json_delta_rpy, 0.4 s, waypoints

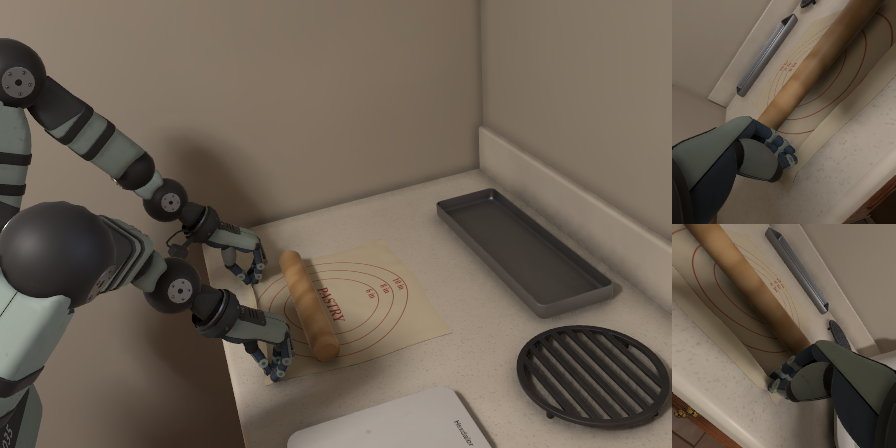R 439 64 14, 0 0 -100, 100 1 0, 0, tips 12 33 105, 18 43 106, 5 42 106, -11 38 102. L 437 302 14, 1 -1 -100, -100 -1 -1, 0, tips 13 -37 102, 16 -48 105, 3 -44 104, -11 -43 102. Base. Camera 437 -642 609, 15 86 -48, 96 -24 -13

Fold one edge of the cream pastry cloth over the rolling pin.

{"right": {"position": {"x": 18.0, "y": -0.8, "z": 24.4}, "thumb": {"thumb_x": 4.2, "thumb_y": 30.8, "thumb_z": -15.7}, "index": {"index_x": -2.2, "index_y": -18.2, "index_z": -9.0}, "middle": {"middle_x": -0.2, "middle_y": -8.9, "middle_z": -4.9}, "ring": {"ring_x": 0.0, "ring_y": -0.2, "ring_z": -0.1}}, "left": {"position": {"x": 22.0, "y": 0.2, "z": 22.5}, "rotation": {"roll": 0.1, "pitch": 0.2, "yaw": 0.0}, "thumb": {"thumb_x": 3.6, "thumb_y": -21.0, "thumb_z": -10.0}, "index": {"index_x": 1.0, "index_y": 16.1, "index_z": -6.8}, "middle": {"middle_x": 0.4, "middle_y": 4.6, "middle_z": -1.6}, "ring": {"ring_x": 0.0, "ring_y": 1.0, "ring_z": 0.0}}, "base": {"forward": 0.1, "left": 0.0, "turn_left": 0.0}}
